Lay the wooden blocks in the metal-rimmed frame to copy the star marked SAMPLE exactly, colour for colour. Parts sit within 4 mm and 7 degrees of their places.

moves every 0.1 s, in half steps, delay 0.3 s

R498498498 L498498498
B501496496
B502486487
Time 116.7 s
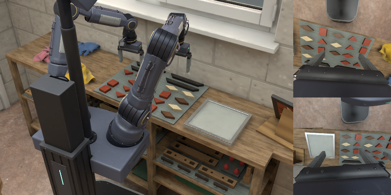C536 R527712594500600500411500546110e508640519 L474734642500600500411500546110e409644610

B504472474
B506459462
B507448452
B507441445
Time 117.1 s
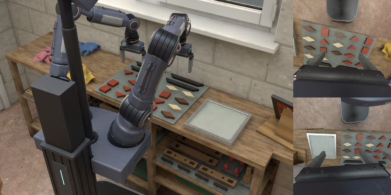C536 R531712591500600500413500549110e510640517 L479734640500600500412500548110e412644610

B507437442
B507439443
B507442446
L498500500 B507450453
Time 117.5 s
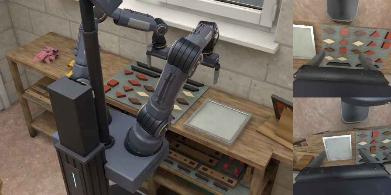C536 R559712567500600500420500561110e526640499 L514734623500600500420500560110e441644604

B505461463
B504473474
B502488488
hold
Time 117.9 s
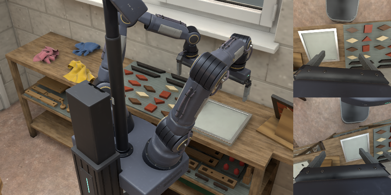C536 R583712539500600500430500572110e540640476 L547734601500600500430500571110e472644593

hold
hold
hold
hold
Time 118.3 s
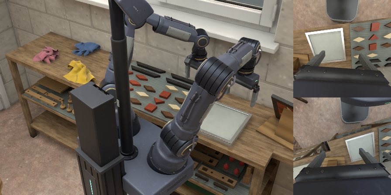C536 R586712533500600500433500574110e544640468 L553734596500600500432500574110e481644588

hold
hold
R504498500500496500500 L494498502500504500500
R514498503500488498500 L490500506500510500500
R538500510500468496500 L477504515500526500500
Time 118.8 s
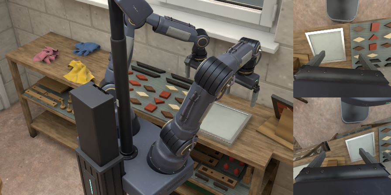C536 R587712532500600500433500574110e544640468 L553734596500600500432500574110e482644588

R561500517500448494500 L465514524500544500460
R587498524498428494500 L450538536500562500460
R605498527496414492500 L442564542500572500460
R617500531496404490500 L438590545500580500500
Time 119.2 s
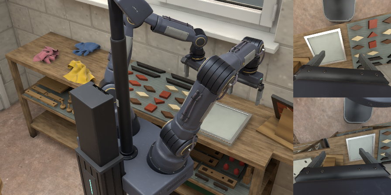C536 R593712534501600500422501562110e546640470 L550735598500600500443500582110e480644589

R619500531495402488500 L438606543500578500460
R619498529493404488500 L444614538500570500460
R617498529491404488500 L455612530500556500472
R615500531491406488500 L473594519500536500500
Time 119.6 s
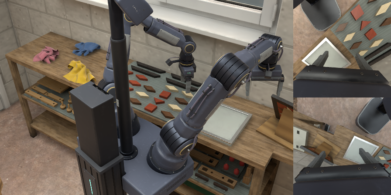C536 R615712540506600501400506505110e558644479 L539749607500600500491500600081e475645596

R613504529488408489500 L484578509500518500500
R599512526488418489500 L492550504500508498500
R581518520490434492500 L496524500
R548518512494458494500 L498506498
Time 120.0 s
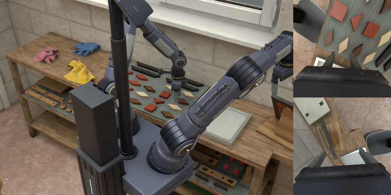C536 R639712546513599501421511440110e574653489 L531771612500600500527501596046e480652606

R526520507498476496500
R508512502
R500506500500498498500
hold
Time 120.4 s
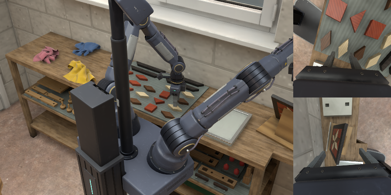C536 R654716550517599501452510413110e584663498 L531777612500600500529500596046e484655608

hold
hold
hold
hold
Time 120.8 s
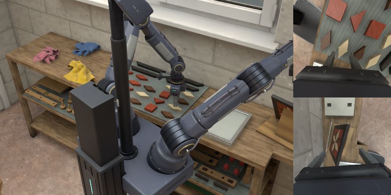C536 R655718550518598502454510412110e585664498 L531777613500600500528500596046e484655608

R496496498
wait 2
R496498500
hold
L496500500
L494510502500498500500
L490524504500496500500
L490534504500496500500
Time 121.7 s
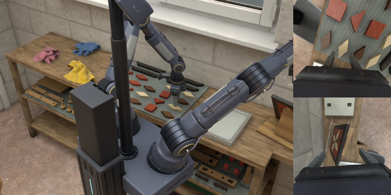C536 R655718550518598502454510412110e585664497 L531777613500600500528500596046e484655608

L492536504
L494528502
L496518500
hold
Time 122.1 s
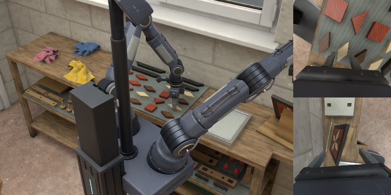C536 R655718550518598502454510412110e585664497 L529782613500600500526500596046e486657609

hold
hold
L498498500500500500483
hold
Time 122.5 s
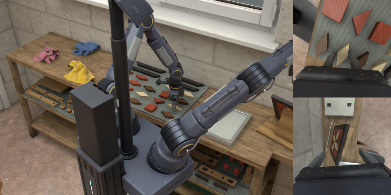C536 R655718550518598502454510412110e585664497 L529785613500600500526500596046e489659610

hold
hold
hold
hold
L498500498500500500493
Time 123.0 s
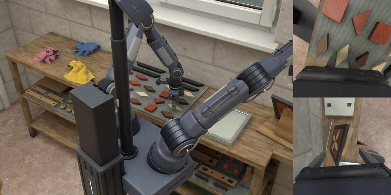C536 R655718550518598502454510412110e585664497 L529785613500600500526500597034e488659610

hold
L498500498500500500504
L498500500
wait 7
R494498494500504500500 L498494500
R487498483502512500500 L500486500500498500500
R470498459506530502500 L504468496500496500500
R451498432508548504500 L516450493500490500500
R434498407510566506500 L543440486500476500500
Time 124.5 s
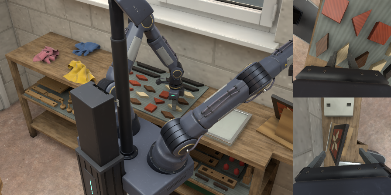C536 R654718549518598502452510413110e585663497 L529785613500600500526500597034e488659610

R423498393512578509500 L573440477500460500500
R417498384512584509500 L601458468500444500500
R415498384512584509500 L618478463500434500500
R413498380510588508500 L632492460500426500500
